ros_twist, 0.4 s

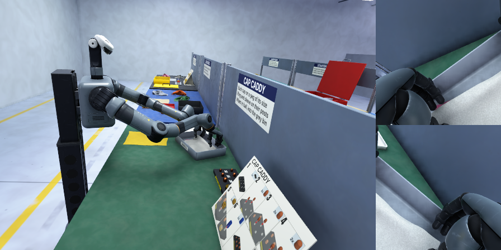R 750 -132 60, -1 0 -100, 99 16 0, 32, tips 17 23 123, 26 71 125, 6 71 124, -13 40 67. L 722 54 53, -1 1 -100, -99 -16 1, 32, tips 17 -22 124, 26 -71 125, 6 -71 125, -13 -40 67. Base. Camera 74 -1335 665, 35 88 -33, 93 -35 6

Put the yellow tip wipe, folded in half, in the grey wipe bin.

right_twist: {linear: {x: 0.015, y: 0.003, z: 0.069}, angular: {x: 0.00, y: 0.00, z: -0.02}}
right_gripper: {position: 0.032}
right_thumb: {thumb_x: 0.000, thumb_y: 0.000, thumb_z: 0.000}
right_index: {index_x: 0.000, index_y: 0.000, index_z: 0.000}
right_middle: {middle_x: 0.000, middle_y: 0.000, middle_z: 0.000}
right_ring: {ring_x: 0.000, ring_y: 0.000, ring_z: 0.000}
left_twist: {linear: {x: 0.031, y: 0.003, z: 0.069}, angular: {x: 0.01, y: -0.02, z: -0.01}}
left_gripper: {position: 0.033}
left_thumb: {thumb_x: 0.000, thumb_y: 0.000, thumb_z: 0.000}
left_index: {index_x: 0.000, index_y: 0.000, index_z: 0.000}
left_middle: {middle_x: 0.000, middle_y: 0.000, middle_z: 0.000}
left_ring: {ring_x: 0.000, ring_y: 0.000, ring_z: 0.000}
cmd_vel: {linear: {x: 0.000, y: 0.000}, angular: {z: 0.000}}
